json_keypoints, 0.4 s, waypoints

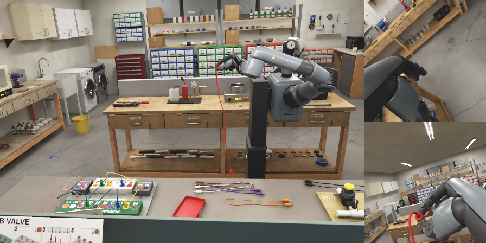R -342 -400 653, -80 46 -39, 27 85 46, 0, tips 15 36 123, 25 59 125, 6 45 63, -14 43 57. L 332 635 359, 0 0 -100, -100 0 0, 96, tips 17 13 122, 29 -106 123, 6 -107 125, -18 -107 121. Base. Camera -338 -1757 868, -13 93 -33, 99 12 -5
{"right": {"points": [-246.5, -455.6, 700.3, -344.7, -408.7, 648.7, -339.4, -391.7, 657.9], "thumb": [15.1, 36.0, 122.6], "index": [24.5, 58.6, 124.6], "middle": [5.6, 44.8, 63.2], "ring": [-13.5, 42.6, 56.7]}, "left": {"points": [332.1, 635.2, 479.1, 274.1, 635.2, 359.1, 390.1, 635.2, 359.1], "thumb": [16.8, 12.6, 122.0], "index": [29.1, -106.0, 123.5], "middle": [5.6, -106.9, 124.6], "ring": [-18.0, -107.0, 121.0]}, "base": [0.0, 0.0, 0.000]}

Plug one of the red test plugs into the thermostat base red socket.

{"right": {"points": [-246.5, -455.5, 700.5, -344.7, -408.7, 648.7, -339.3, -391.6, 658.0], "thumb": [20.9, 53.1, 116.6], "index": [23.5, 42.2, 117.6], "middle": [5.6, 44.8, 63.6], "ring": [-13.3, 41.8, 57.3]}, "left": {"points": [332.3, 635.4, 479.1, 274.3, 635.4, 359.1, 390.3, 635.4, 359.1]}}
